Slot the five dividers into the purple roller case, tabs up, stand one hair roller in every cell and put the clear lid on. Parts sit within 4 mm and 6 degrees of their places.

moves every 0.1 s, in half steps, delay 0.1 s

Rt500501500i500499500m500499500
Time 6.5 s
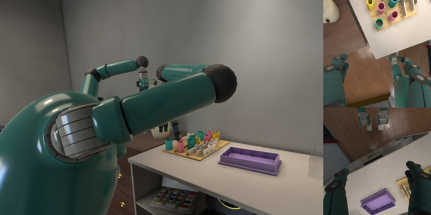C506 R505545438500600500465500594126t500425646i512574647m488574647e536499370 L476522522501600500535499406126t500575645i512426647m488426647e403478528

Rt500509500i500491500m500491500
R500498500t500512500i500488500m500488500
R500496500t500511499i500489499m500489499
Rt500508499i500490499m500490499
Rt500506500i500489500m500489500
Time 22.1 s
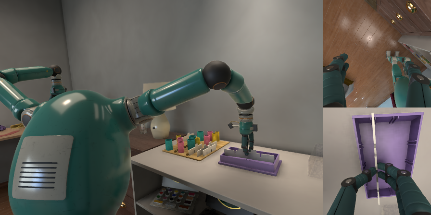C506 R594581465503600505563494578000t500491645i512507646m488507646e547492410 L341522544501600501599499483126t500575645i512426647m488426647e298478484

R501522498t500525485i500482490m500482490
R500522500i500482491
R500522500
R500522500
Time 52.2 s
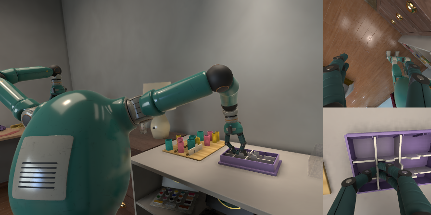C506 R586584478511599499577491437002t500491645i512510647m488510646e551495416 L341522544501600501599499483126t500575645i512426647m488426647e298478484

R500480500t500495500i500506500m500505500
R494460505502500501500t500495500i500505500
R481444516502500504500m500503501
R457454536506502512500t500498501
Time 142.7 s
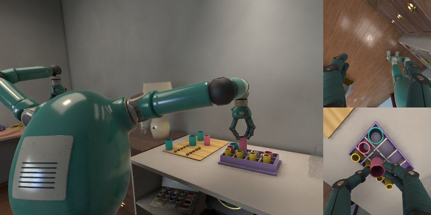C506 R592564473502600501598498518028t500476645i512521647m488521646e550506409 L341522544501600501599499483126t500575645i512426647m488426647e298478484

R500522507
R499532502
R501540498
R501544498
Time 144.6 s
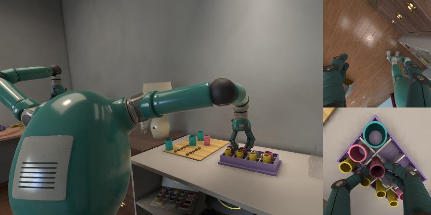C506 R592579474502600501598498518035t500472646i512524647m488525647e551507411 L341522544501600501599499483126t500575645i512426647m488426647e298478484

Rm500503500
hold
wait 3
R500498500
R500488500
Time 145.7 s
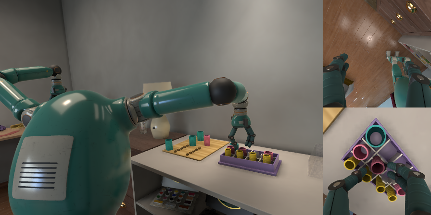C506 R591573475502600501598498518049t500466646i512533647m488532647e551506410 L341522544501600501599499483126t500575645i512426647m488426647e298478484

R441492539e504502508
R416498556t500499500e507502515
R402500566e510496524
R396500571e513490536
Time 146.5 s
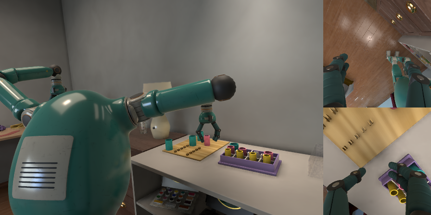C506 R551572500502600500598498518051t500465646i512534647m488533647e556502426 L341522544501600501599499483126t500575645i512426647m488426647e298478484

R394500570
R394502570
R393500572
R396502571502500501500
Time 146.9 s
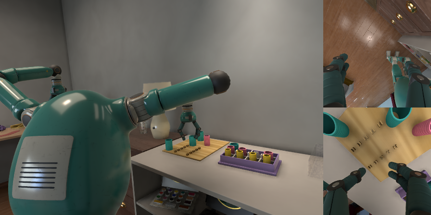C506 R528572515502600500598498518051t500465646i512534647m488533647e557497448 L341522544501600501599499483126t500575645i512426647m488426647e298478484

R397504569e478476614
R403506564
R416504556
R442506537
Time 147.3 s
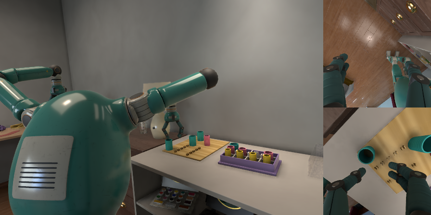C506 R508573528502600500598498518051t500465646i512534647m488533647e551493471 L341522544501600501599499483126t500575645i512426647m488426647e298478484

R469504520
R490502507
hold
hold
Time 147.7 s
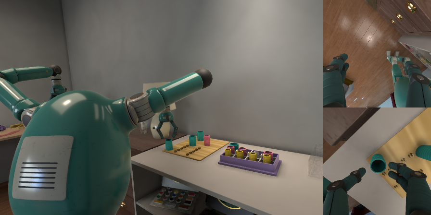C506 R504574531502600500598498518051t500465646i512534647m488533647e549493476 L341522544501600501599499483126t500575645i512426647m488426647e298478484

hold
R500506500
R503514500t500504500i500495500m500496500
R503526500t500505500m500495500
R503536500500498500500t500505500i500494500m500495500
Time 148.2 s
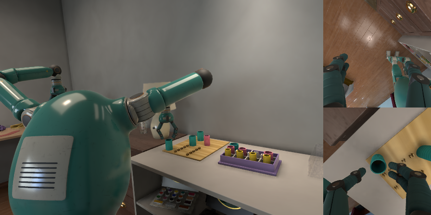C506 R504576531501600500598498518048t500467646i512532647m488532647e549494476 L341522544501600501599499483126t500575645i512426647m488426647e298478484

R502532501t500505500i500494500m500495500
R500520500t500505500i500494500m500495500
R500510500t500501500i500499500m500495500
Rm500495500
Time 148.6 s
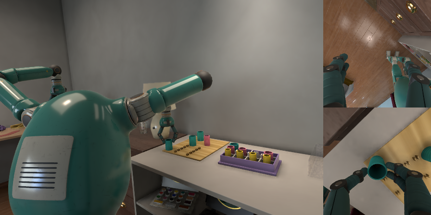C506 R504581531501600500598499519038t500472646i512527647m488526647e549496478 L341522544501600501599499483126t500575645i512426647m488426647e298478484

Rt500505499i500495499m500498500
Rt500512497i500490497m500495498
Rt500518495i500486496m500490497
Rt500518494i500486496m500489496
R500498500i500485496m500488497
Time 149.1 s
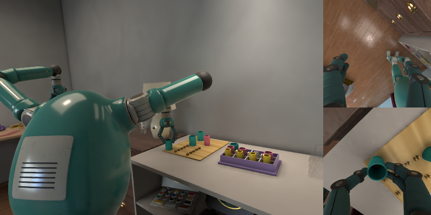C506 R504582531501600500598499519035t500473645i512526647m488524646e549496478 L341522544501600501599499483126t500575645i512426647m488426647e298478484

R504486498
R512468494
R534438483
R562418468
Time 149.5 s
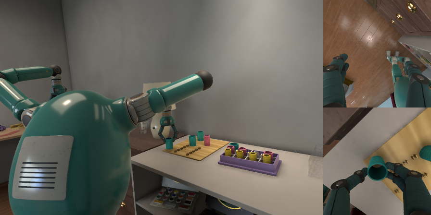C506 R506577530501600500598499519035t500473645i512526647m488524646e551494472 L341522544501600501599499483126t500575645i512426647m488426647e298478484

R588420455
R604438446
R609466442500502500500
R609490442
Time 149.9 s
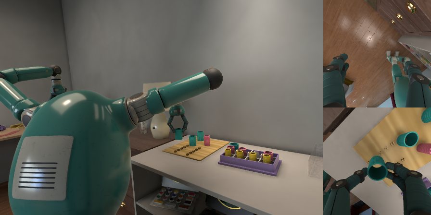C506 R528561519501600501598499518030t500476645i512525647m488521646e556496449 L341522544501600501599499483126t500575645i512426647m488426647e298478484

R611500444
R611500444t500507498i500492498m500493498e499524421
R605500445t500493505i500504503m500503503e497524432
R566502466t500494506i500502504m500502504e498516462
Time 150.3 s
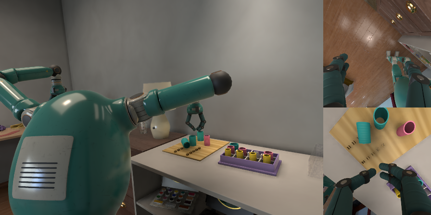C506 R552561507501600501598499518005t500489641i512511644m488512644e557501431 L341522544501600501599499483126t500575645i512426647m488426647e298478484

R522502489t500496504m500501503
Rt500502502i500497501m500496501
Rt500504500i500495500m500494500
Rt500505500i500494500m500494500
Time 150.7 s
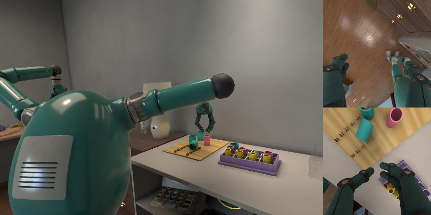C506 R555561505501600501598499518009t500486646i512512647m488512647e556502429 L341522544501600501599499483126t500575645i512426647m488426647e298478484

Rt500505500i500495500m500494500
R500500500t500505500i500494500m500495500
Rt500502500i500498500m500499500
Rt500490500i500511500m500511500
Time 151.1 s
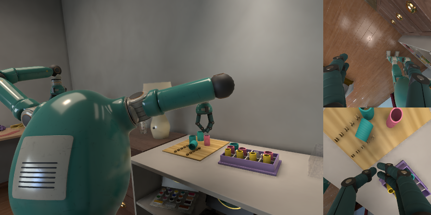C506 R555561505501600501598498518000t500492645i512506647m488506647e556502429 L341522544501600501599499483126t500575645i512426647m488426647e298478484

Rt500481500i500520500m500520500
Rt500475500i500522500m500522500
Ri500519500m500519500
hold
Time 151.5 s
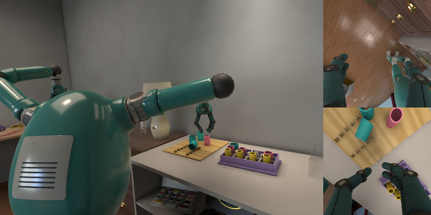C506 R555561505501600501598498518037t500471646i512525647m488525647e556502429 L341522544501600501599499483126t500575645i512426647m488426647e298478484

Rt500497500
hold
hold
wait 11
R498500503503502500500
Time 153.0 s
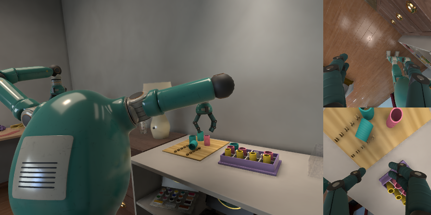C506 R555561505501600501598498518052t500465646i512534647m488534647e556502429 L341522544501600501599499483126t500575645i512426647m488426647e298478484

R494500508505506496500
R485498518511514491500
R474498530519522487500
R466500537528528485500
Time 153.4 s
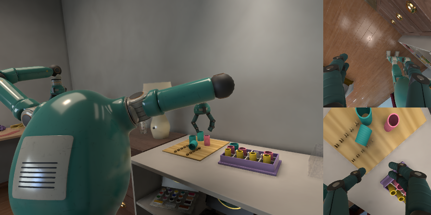C506 R552561509508599509599491508052t500465646i512534647m488534647e556502429 L341522544501600501599499483126t500575645i512426647m488426647e298478484

R463502542532532483500
R462506547534534483500
R461516548536534487500
R464534543537530489500
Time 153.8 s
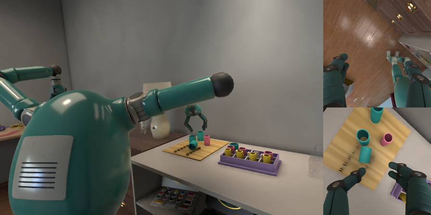C506 R544563519524593529596481481052t500465646i512534647m488534647e557500432 L341522544501600501599499483126t500575645i512426647m488426647e298478484

R469550537533526491500
R477556525523518495500
R487552515514510498500
R495538507
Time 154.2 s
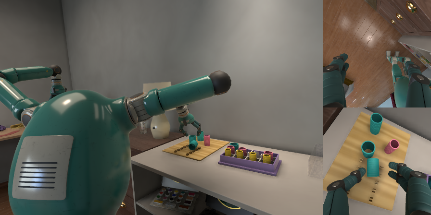C506 R539575526533585541592482464052t500465646i512534647m488534647e557499441 L341522544501600501599499483126t500575645i512426647m488426647e298478484

R499520502
R501508498
hold
R500500500
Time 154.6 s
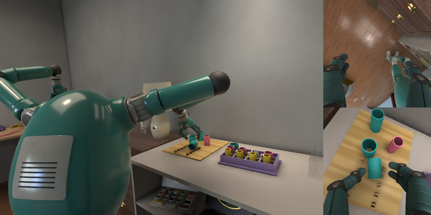C506 R539576526533585541592482464052t500465646i512534647m488534647e557499442 L341522544501600501599499483126t500575645i512426647m488426647e298478484

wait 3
R498504499
R500512497
R498526496499498502500
R498538496t500505500i500495500m500495500
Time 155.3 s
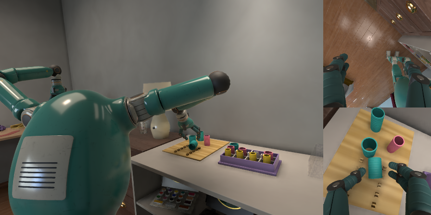C506 R539579525532585541592483464052t500465646i512534647m488534647e557499443 L341522544501600501599499483126t500575645i512426647m488426647e298478484

R498544499i500494500m500494500
R500544500t500505500m500494500
R500532500t500506500i500494500m500494500
R500518500t500506500i500494500m500493500
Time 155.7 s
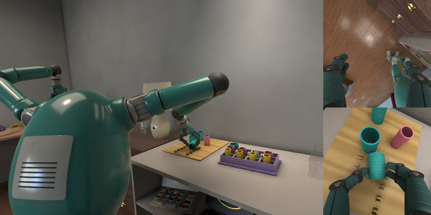C506 R538587525532586541592483465041t500470646i512529647m488528647e558500448 L341522544501600501599499483126t500575645i512426647m488426647e298478484

Rt500500499i500494499m500498499
Rt500506498m500494498
Rt500513496i500491497m500489496
Rt500518494i500487496m500486496
hold
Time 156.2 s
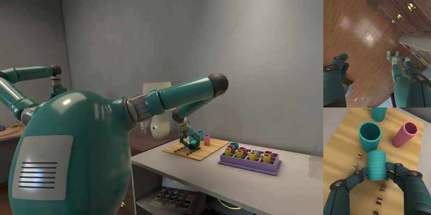C506 R538588525532585541592483464036t500473645i512526646m488526647e558500448 L341522544501600501599499483126t500575645i512426647m488426647e298478484

Rt500517495
R501500498
R501488498
R503470500500498497500
R510440500500488490500
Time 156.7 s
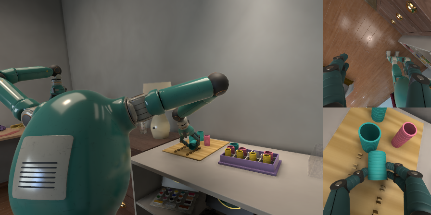C506 R539584525532585542592481466036t500473645i512526646m488526647e558500446 L341522544501600501599499483126t500575645i512426647m488426647e298478484

R520420497498478482500
R532430493497466473500
R542456493494456464500e497512439
R548480495490452459500
